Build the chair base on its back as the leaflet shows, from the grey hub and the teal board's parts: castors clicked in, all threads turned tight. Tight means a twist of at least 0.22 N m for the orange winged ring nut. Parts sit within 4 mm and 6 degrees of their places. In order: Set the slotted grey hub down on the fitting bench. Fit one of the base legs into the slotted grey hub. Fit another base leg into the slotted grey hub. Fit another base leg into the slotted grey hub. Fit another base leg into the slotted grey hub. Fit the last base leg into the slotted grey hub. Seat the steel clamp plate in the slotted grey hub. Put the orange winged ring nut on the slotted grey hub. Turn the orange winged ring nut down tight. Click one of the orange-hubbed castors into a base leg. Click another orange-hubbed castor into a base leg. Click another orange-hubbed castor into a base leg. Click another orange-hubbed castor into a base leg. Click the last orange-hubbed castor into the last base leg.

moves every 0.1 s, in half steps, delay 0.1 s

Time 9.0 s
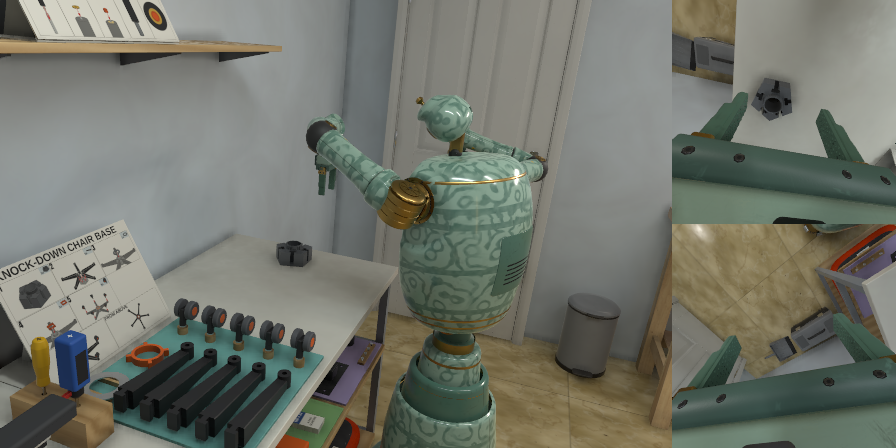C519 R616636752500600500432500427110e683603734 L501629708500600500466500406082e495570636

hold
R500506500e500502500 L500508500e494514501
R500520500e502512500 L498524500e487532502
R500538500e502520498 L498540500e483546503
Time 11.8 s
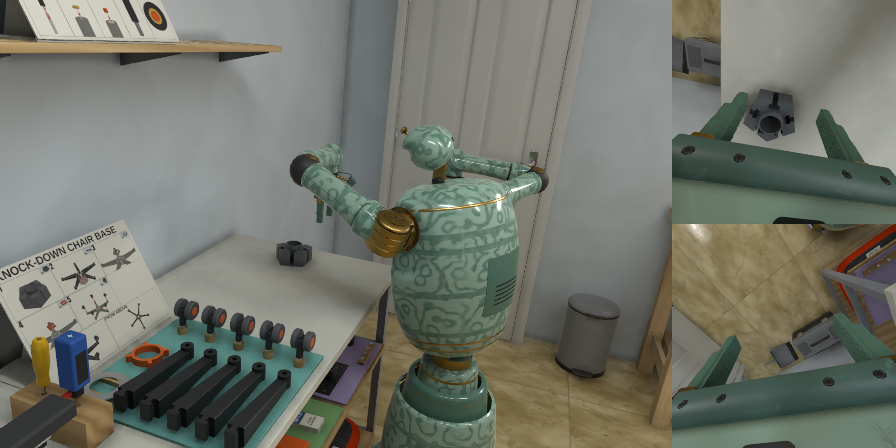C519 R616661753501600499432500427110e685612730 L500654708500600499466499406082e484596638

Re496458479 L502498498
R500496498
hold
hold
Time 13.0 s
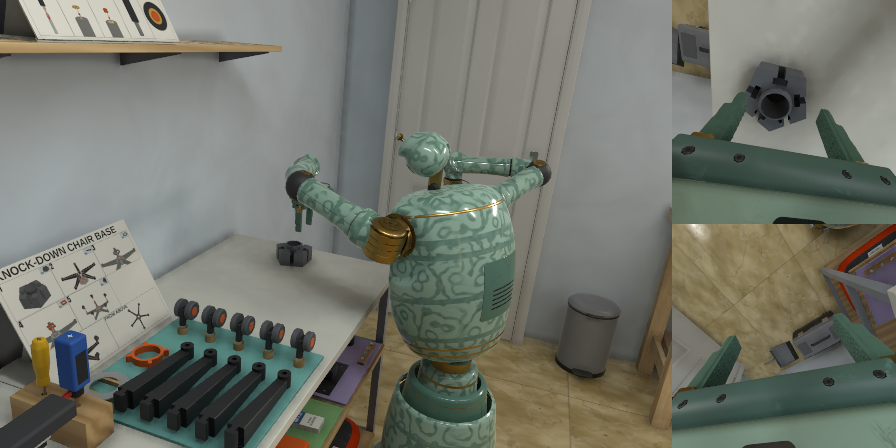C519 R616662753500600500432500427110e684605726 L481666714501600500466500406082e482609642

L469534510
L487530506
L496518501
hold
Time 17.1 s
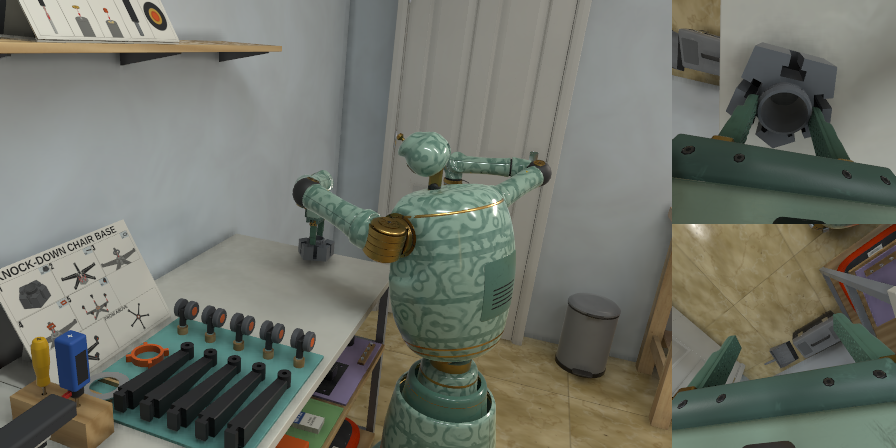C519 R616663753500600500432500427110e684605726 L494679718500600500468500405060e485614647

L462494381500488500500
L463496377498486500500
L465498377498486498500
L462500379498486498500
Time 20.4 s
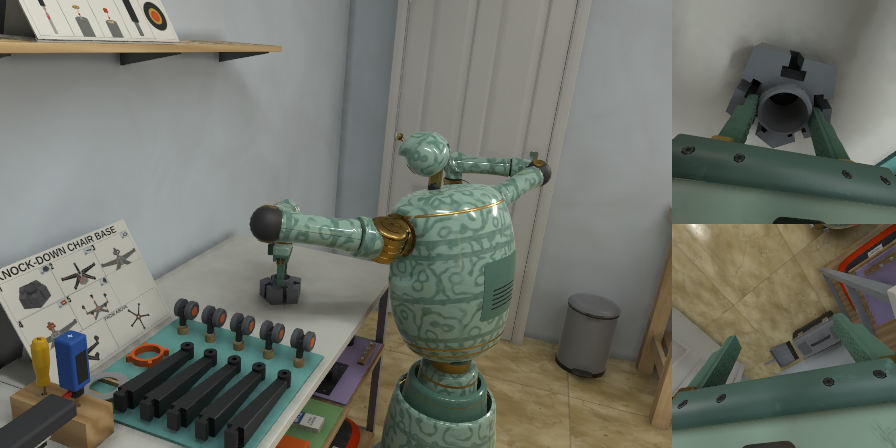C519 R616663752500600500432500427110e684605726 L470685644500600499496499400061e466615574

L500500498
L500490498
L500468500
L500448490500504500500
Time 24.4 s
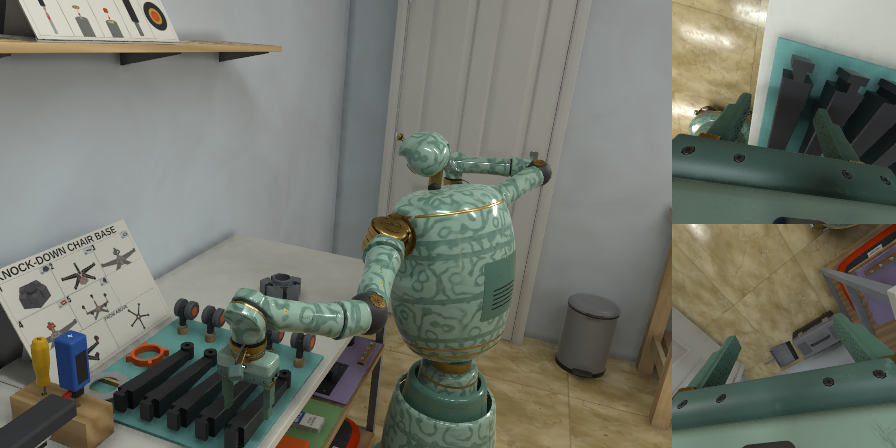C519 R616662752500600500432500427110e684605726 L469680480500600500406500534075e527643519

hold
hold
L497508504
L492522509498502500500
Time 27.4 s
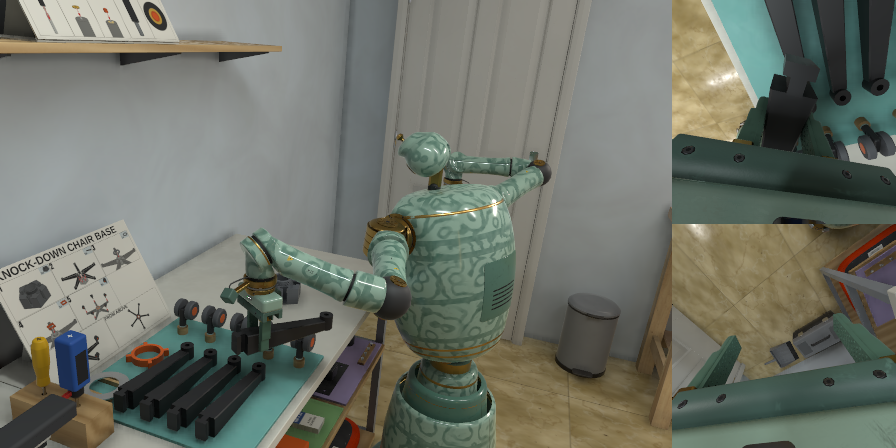C519 R616662752500600500432500427110e684605726 L469663516499600498444501583036e539631516

L508500626502564498500
L508500626502564498500
L510500626502564498500e458482504
L510498626502564498500e444486507
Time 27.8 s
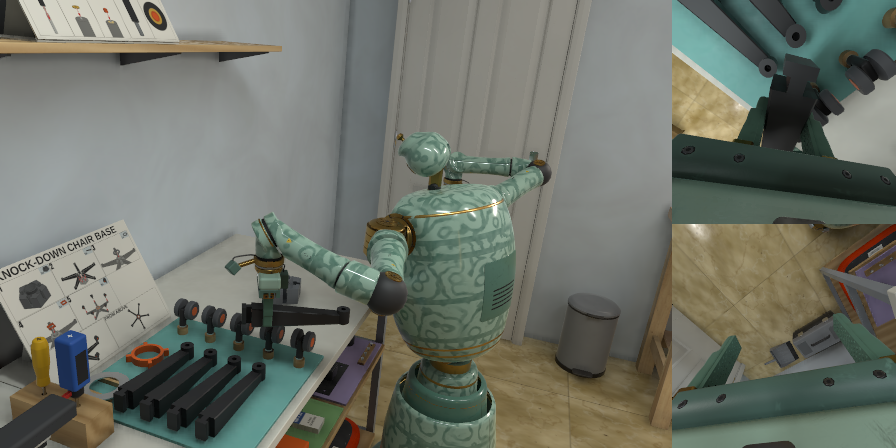C519 R616662752500600500432500427110e684605726 L471663543499600499488501599036e535629516

L508498626502564498500
L506498627502564498500
L508500628503564496500
L510500626502564498500e392504542
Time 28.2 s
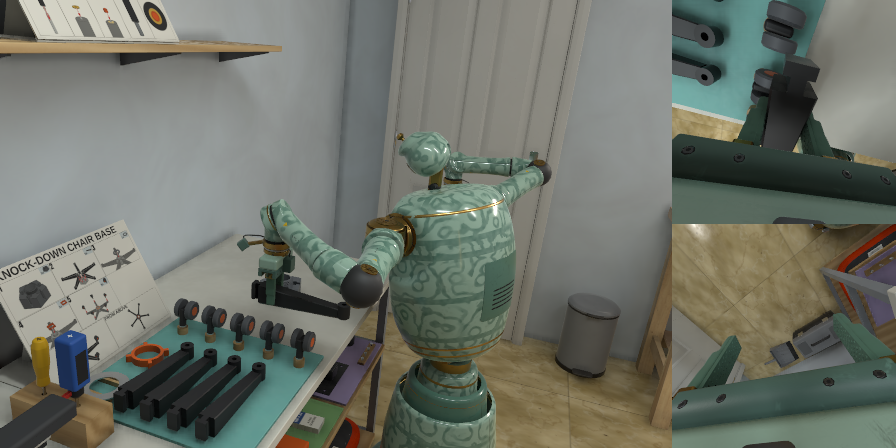C519 R616662752500600500432500427110e684605726 L472663570499600499534501594036e520627519

L508500626502564498500
L508504626502564498500
L508514626502564498500
L510528618502560500500
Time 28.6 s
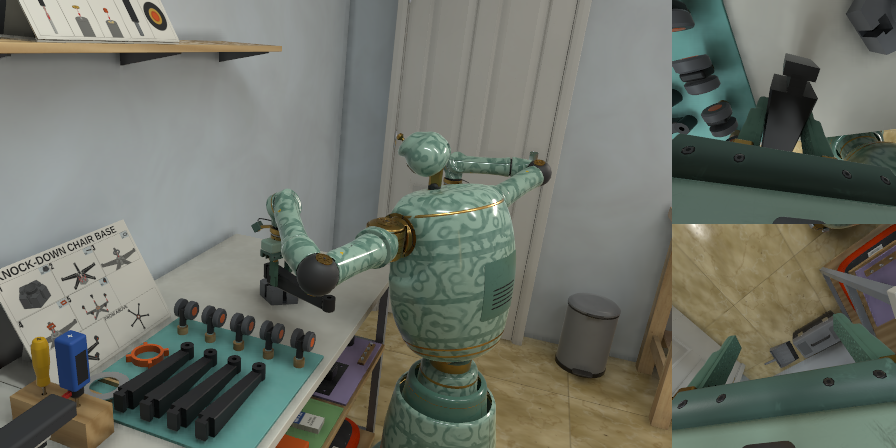C519 R616662752500600500432500427110e684605726 L474664596500600500573500568036e496626530

L508546604502554500500
L506556583502544500500
L504558562502532500500
L505552540500520500500
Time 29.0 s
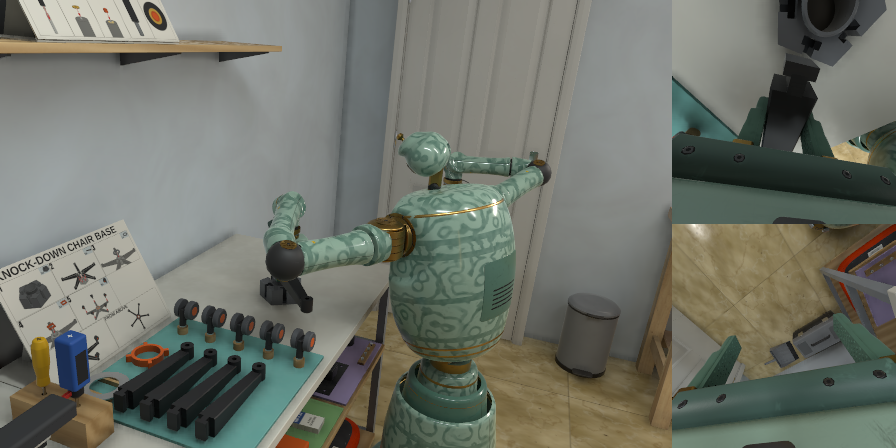C519 R616663752500600500432500427110e684605726 L475673618500600500594500535036e479627546

L502544519500510500500
L501530506
hold
hold
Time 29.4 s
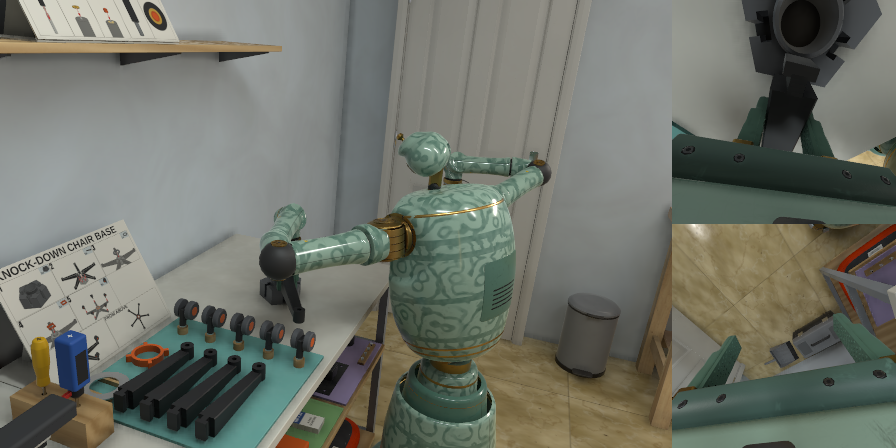C519 R616662752500600500432500427110e684605726 L476683624500600501597500526036e476629551

hold
L501500496
L503502493
hold
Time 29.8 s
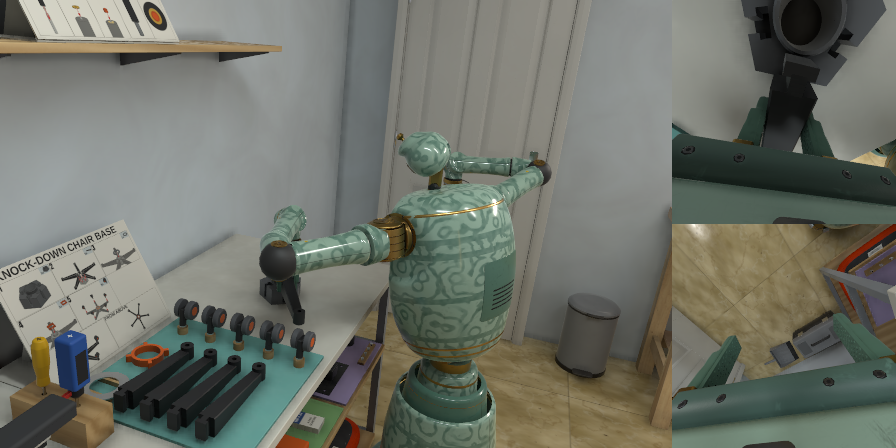C519 R616663752500600500432500427110e684605726 L476683624499600501597500526036e476630551

L503498496
hold
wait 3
L500500498500498498500
L500506498
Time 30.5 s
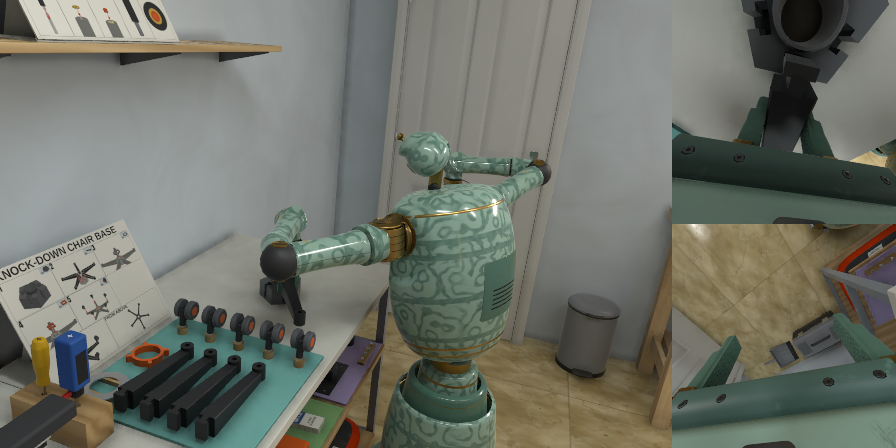C519 R616663752500600500432500427110e684605726 L476683623500600501597500526036e476629550

L502510498
L502510498
L500508500
L500508500
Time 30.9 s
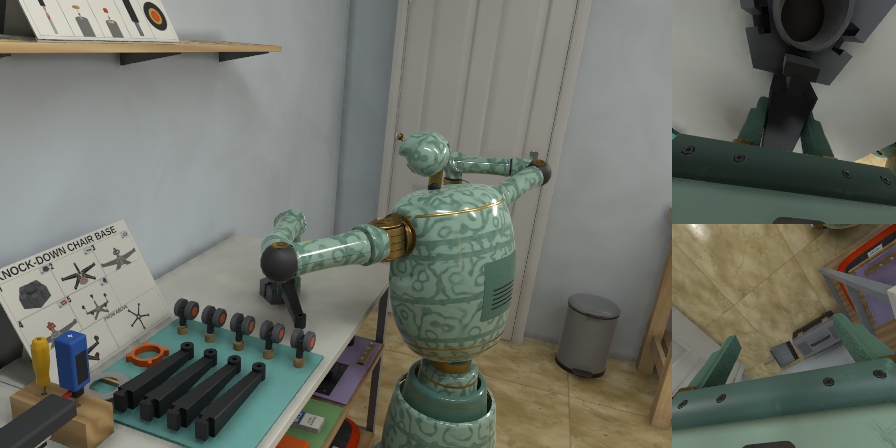C519 R616663752500600500432500427110e684605726 L476686623500600501596499527036e477630550

L500508500
L500504498
hold
hold
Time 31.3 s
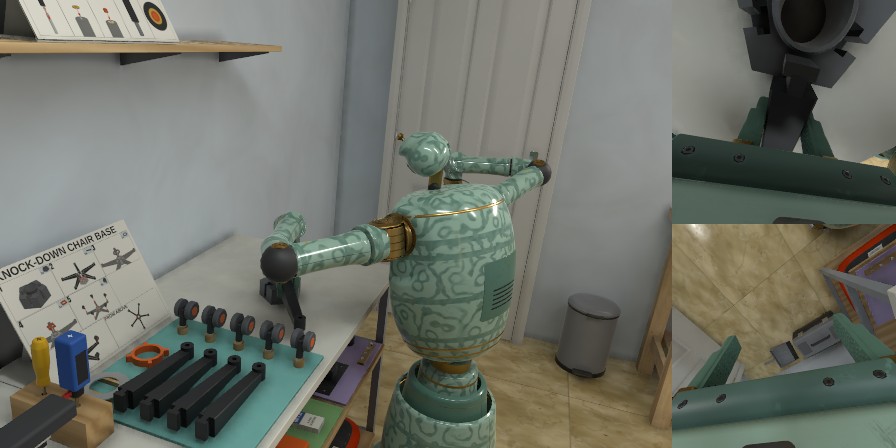C519 R616663752500600500432500427110e684605726 L476687623500600501596499527036e477630550

L502514498
L502528500
L500534500
L500530498
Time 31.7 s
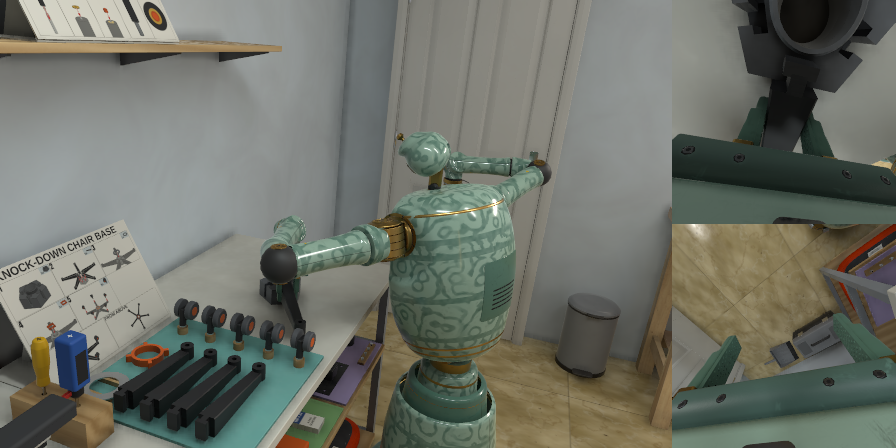C519 R616662752500600500432500427110e684605726 L476691623500600501596499527036e476631550

L500522498
L502516498
L500508498
L500502498
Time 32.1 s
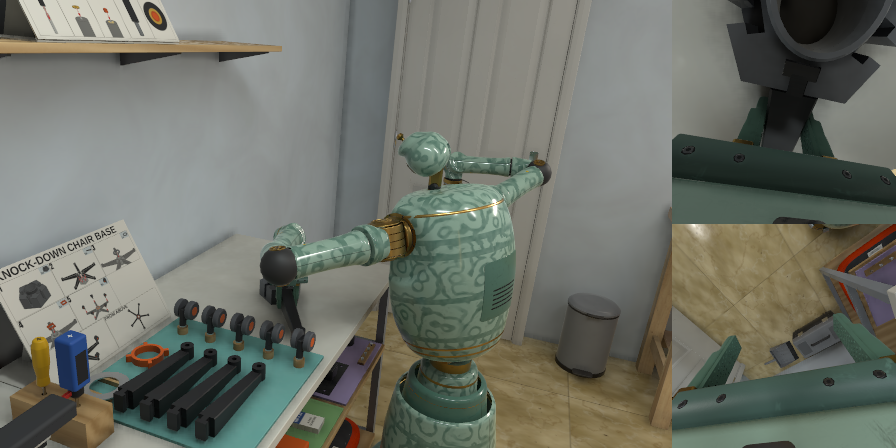C519 R616662752500600500432500427110e684605726 L477696623500600501596499527036e476632550

hold
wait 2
L500500500500500500520
hold
hold
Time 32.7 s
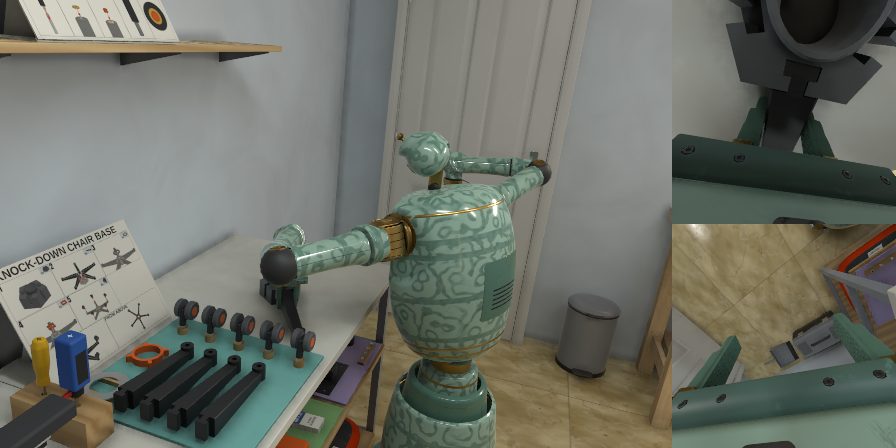C519 R616663752500600500432500427110e684605726 L476697623500600501596500527050e476633550

hold
L502496500
L502478500
L501456496500498500500
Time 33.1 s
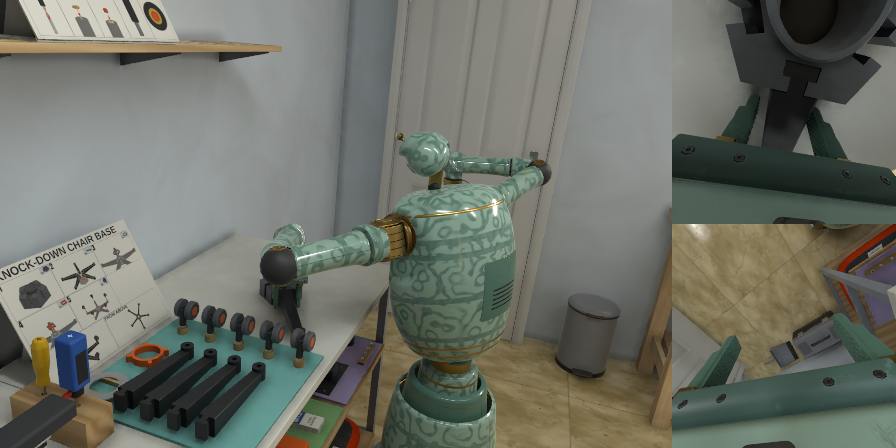C519 R616663752500600500432500427110e684605726 L477696623500600501596500527056e476633550

L495438483500492500500
L493432464500482500500
L488434437500466500500
L485442411498452500500
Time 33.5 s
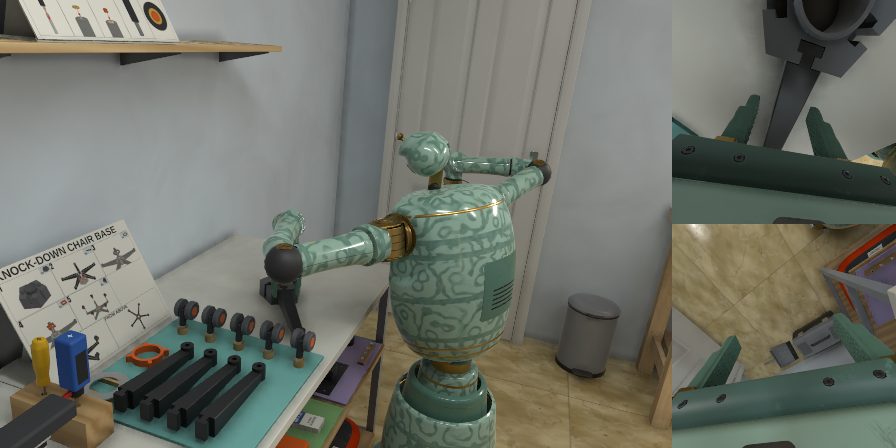C519 R616663752500600500432500427110e684605726 L475683617500600501593500536056e479629546

L482450395498444500500e583486420
L479456386498440500500e595490423
L480462382498438500500e599490432
L479468380498436500500e596490445
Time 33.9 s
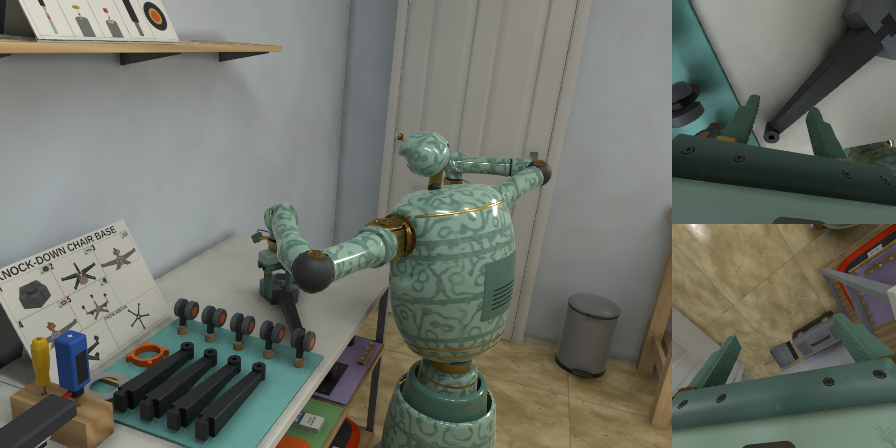C519 R616663752500600500432500427110e684605726 L471673595500600501571499571056e497626530

L479474380498436500500e592492455
L477480377498434500500e584488467
L477488375498434500500e576488476
L477494375498434500500e565490482
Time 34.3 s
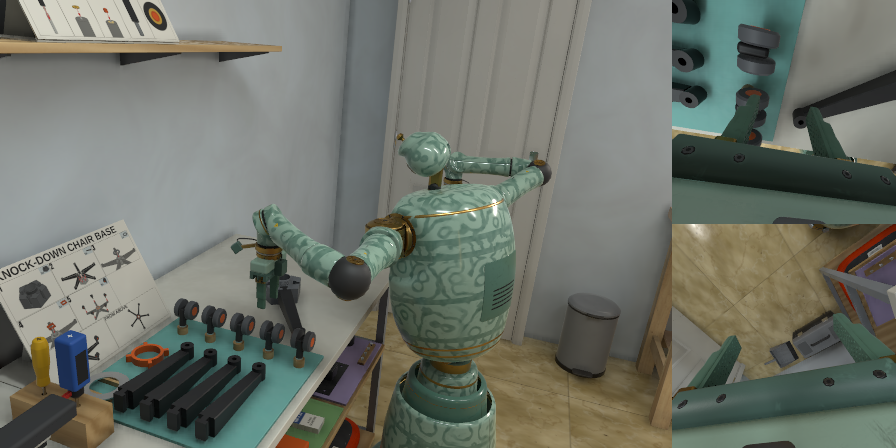C519 R616663752500600500432500427110e684605726 L467668570500600501531499595056e516624520

L477498375496434499500e551492488
L478500373496434499500
L480504374498434502500
L479506376498434502500
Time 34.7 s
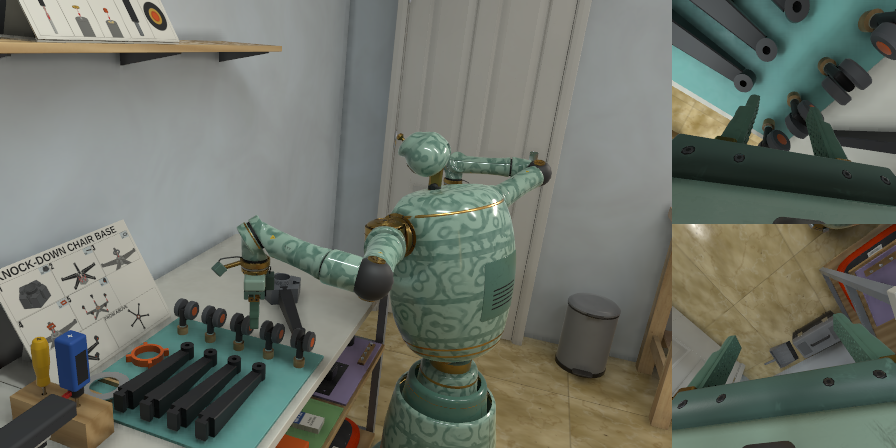C519 R616663752500600500432500427110e684605726 L462667544500600501483499599056e528622517

L477508375498434500500e504500499
L478512373496434499500e494504501
L477516375496434501500e483502503
L479518378496436501500e473502505
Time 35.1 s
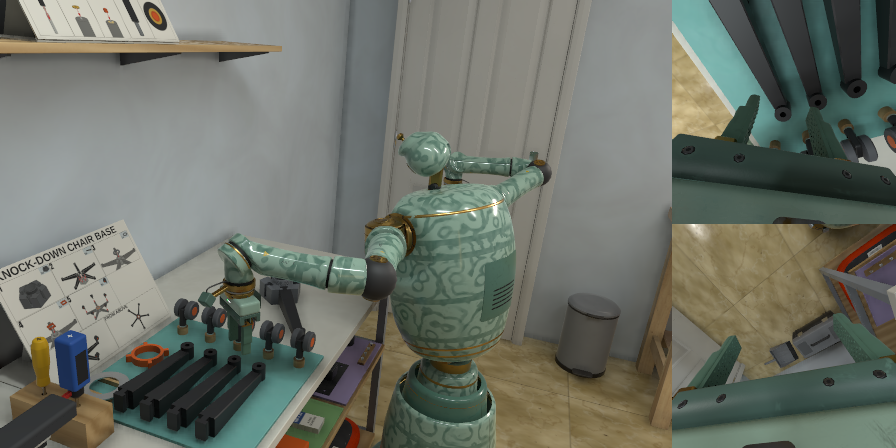C519 R616663752500600500432500427110e684605726 L457670517501600501439500579056e530621517

L481518388498442502500e466506506
L485520399498448502500e462510507
L486522416496456501500
L488522435496464499500
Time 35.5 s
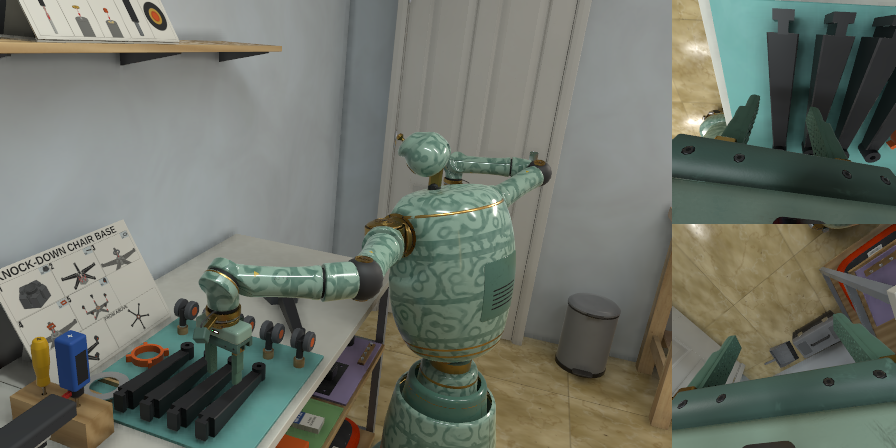C519 R616662752500600500432500427110e684605726 L454674495500600502412499548056e523622518

L492526458496478499500
L496528477498488502500
L498518489
L501506494
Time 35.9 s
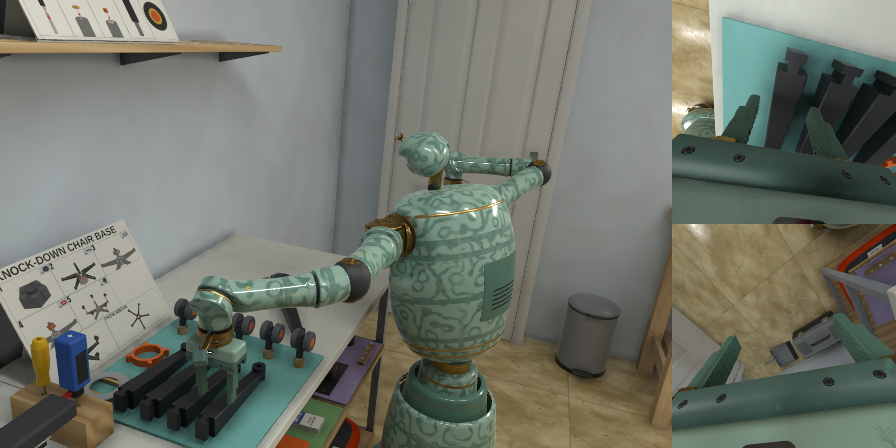C519 R616662752500600500432500427110e684605726 L452679487500600501406500535056e516625520

L500500498498500500500
hold
L500500500500500500496
hold
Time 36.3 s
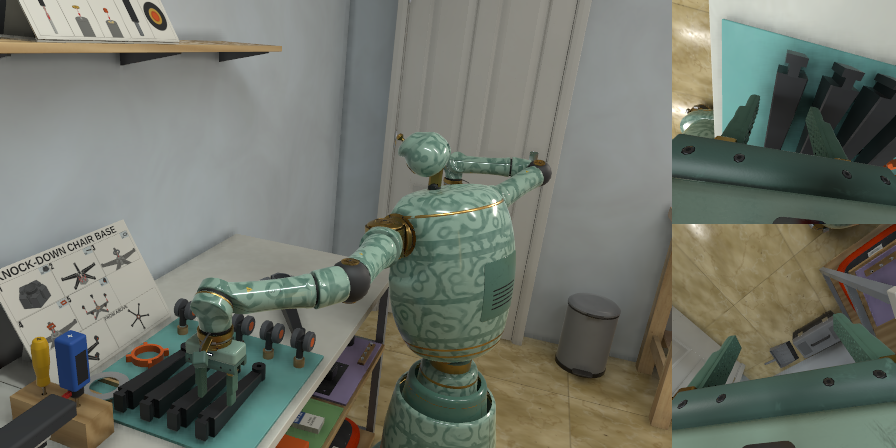C519 R616662752500600500432500427110e684605726 L452680487500600500406500535056e516625520

L500502500
L500518502498500500500
L497536504
L500548502
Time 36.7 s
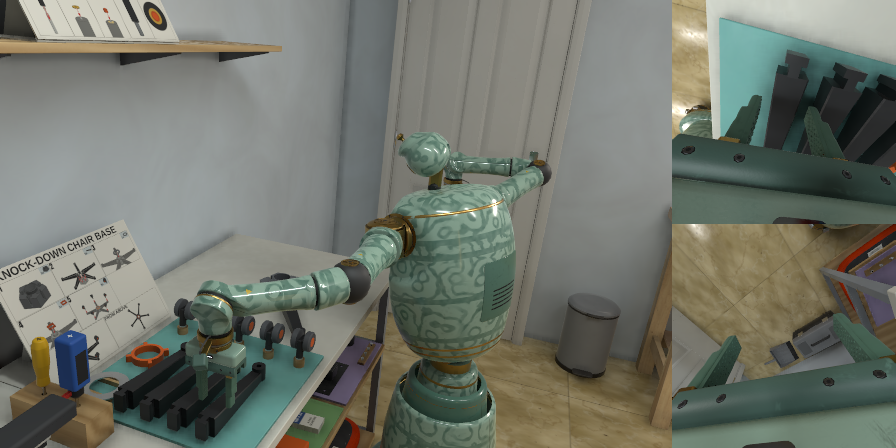C519 R616663752500600500432500427110e684605726 L452683487501600500406501535052e516626520

L500552502
L500546500500500502500
L500536500
L502520500
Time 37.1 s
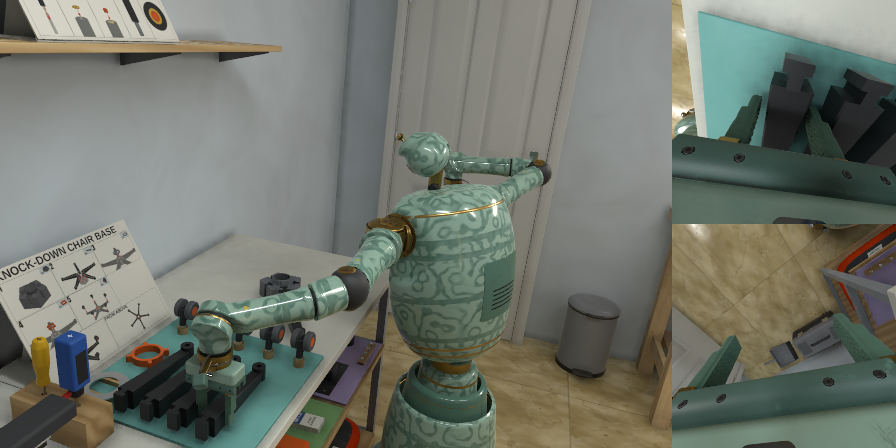C519 R616662752500600500432500427110e684605726 L452693488500600499406500535052e516630520

hold
L500500498
hold
hold
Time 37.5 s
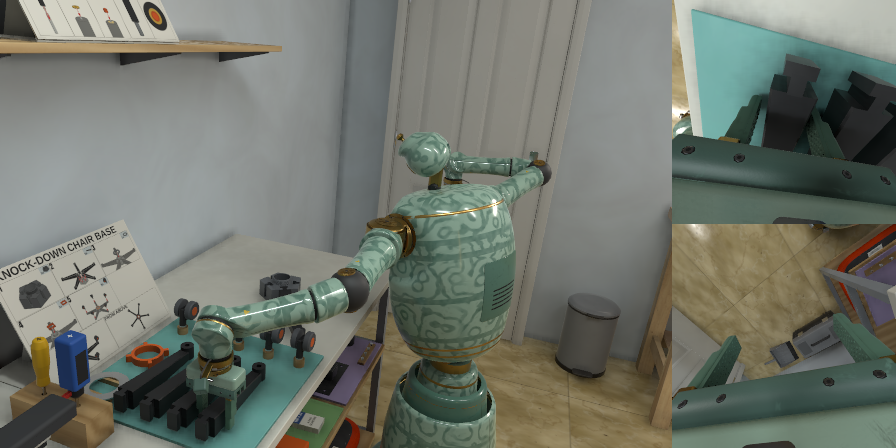C519 R616662752500600500432500427110e684605726 L452695488500600499406500535052e516631520

L500500500500500500460
L500498500500500500460
L500498500500500500460
L502498500500500500490
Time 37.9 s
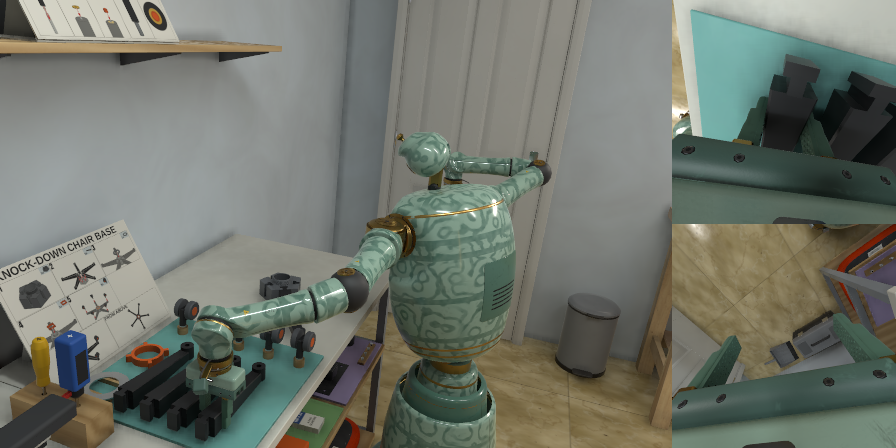C519 R616662752500600500432500427110e684605726 L451695488500600499406500535037e516631520

L502496500500500500490
L500476500500500500490
L500450502
L502428511
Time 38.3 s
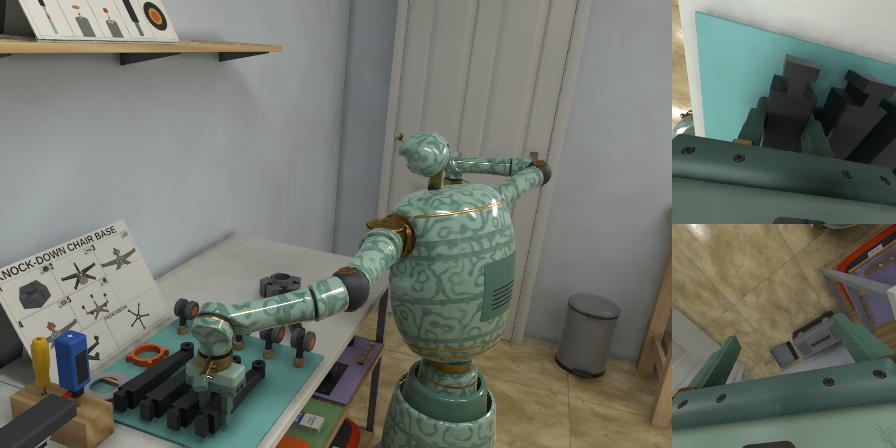C519 R616662752500600500432500427110e684605726 L451692488500600499406500535036e516630520

L506414522
L507410546e525460495
L511412571e534458494
L514426596e538454495
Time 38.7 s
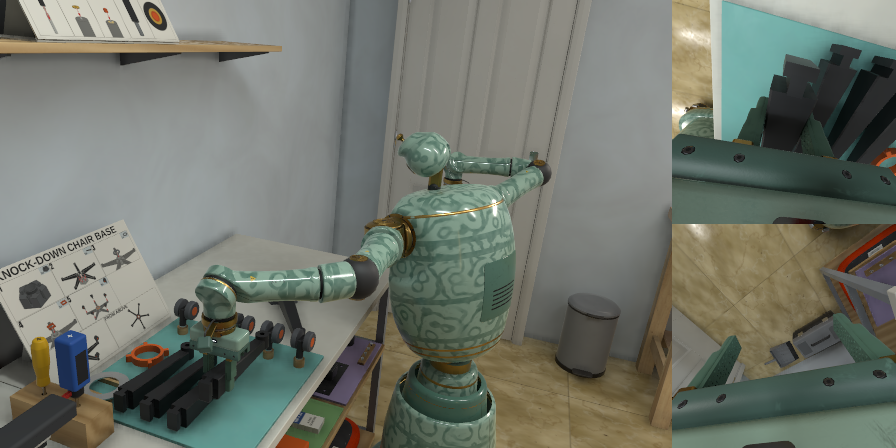C519 R616662752500600500432500427110e684605726 L453674495499600499406500535036e520622519

L517442613e535454499
L519464624e528462501
L520480628
L520492630
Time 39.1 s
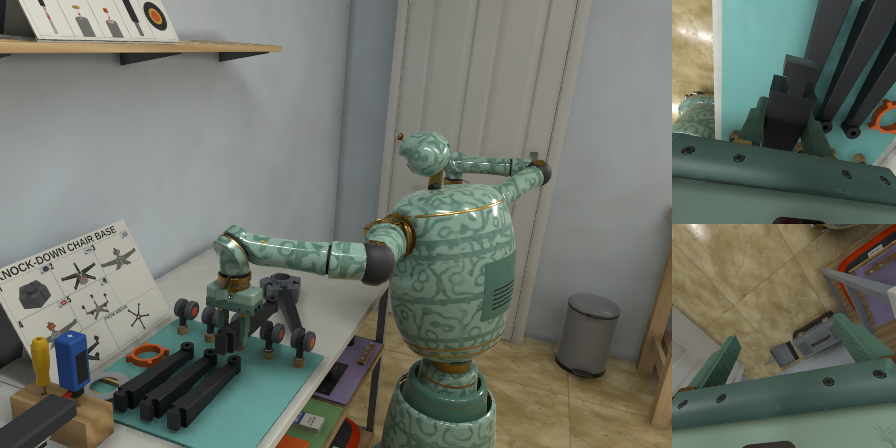C519 R616663752500600500432500427110e684605726 L456663519499600498406500535036e528613518

L521496631
L521498632e486482508
L521500632
L519500632
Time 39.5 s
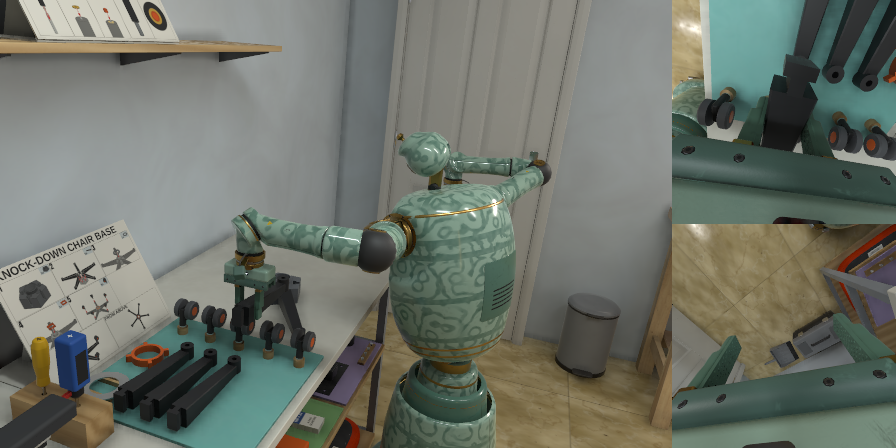C519 R616663752500600500432500427110e684605726 L460662546500600498406501535036e528607520

L520500630
L521500632504500501500e439494521
L521500632e426504524
L519500632e412510534
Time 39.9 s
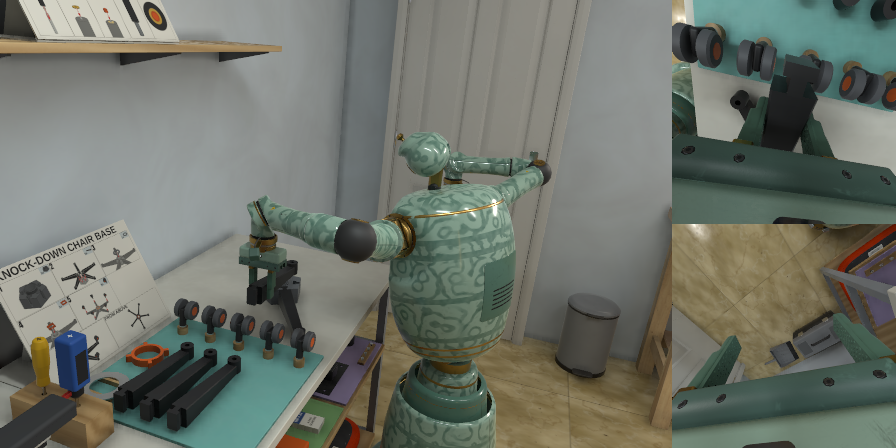C519 R616662752500600500432500427110e684605726 L464662574500600498406500535036e518603524

L520500630e402520544
L519500622e399540550
L519498614502500498500e391578556
L519500601e385640576
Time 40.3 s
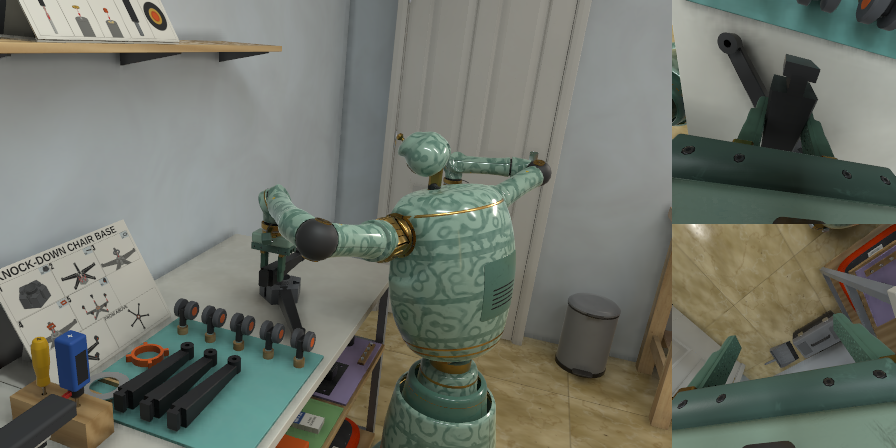C519 R616663753500600500432500427110e684605726 L468662600500600498406500535036e498608532

L513502588e399662590
L509500581e421624601
L511496588e437562602
L517498603e445520605
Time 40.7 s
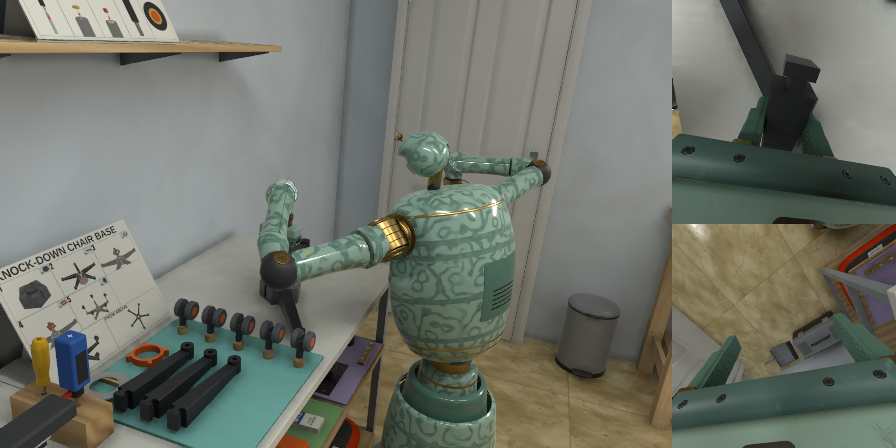C519 R616662752500600500432500427110e684605726 L471663618501600499406501534036e477635550

L518500618502500500500e450496609
L521510624e459490614
L521522624e470490610
L521538614504500501500e483502599
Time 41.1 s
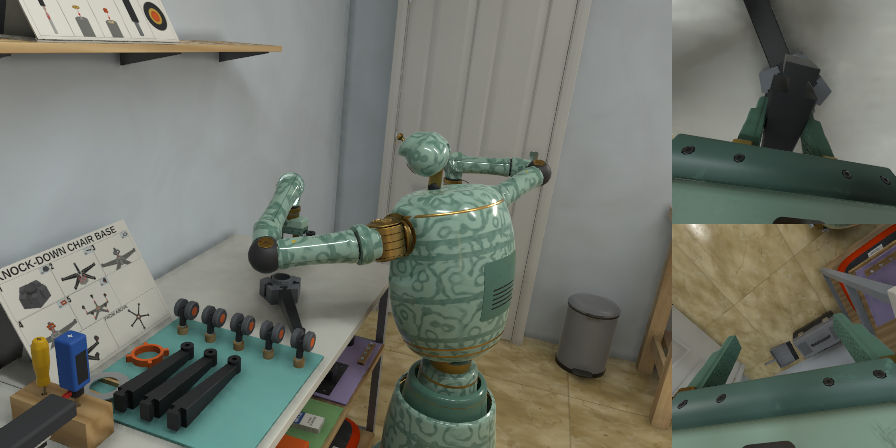C519 R616663753500600500432500427110e684605726 L474664643501600498406501534036e466636575

L517552601e495524589
L513556578e503542570
L509554557
L506548534
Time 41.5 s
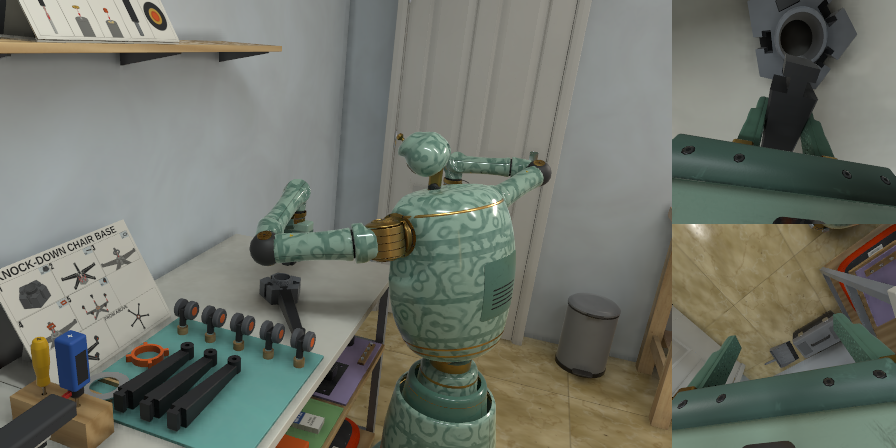C519 R616663753500600500432500427110e684605726 L477675663500600498406501534036e464640594

L503540515
L502524502
hold
hold
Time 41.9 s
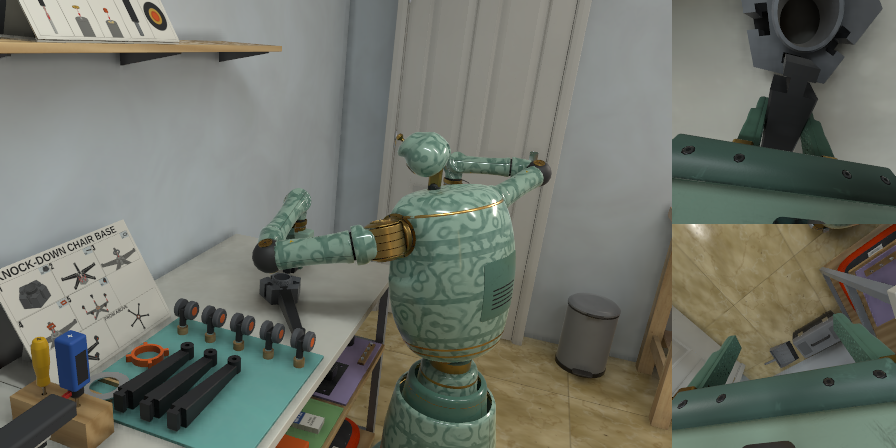C519 R616662752500600500432500427110e684605726 L478682666500600499406500534036e465647598

hold
L502500500
L504504501502502500500
L506508501
L504508501
L502508500
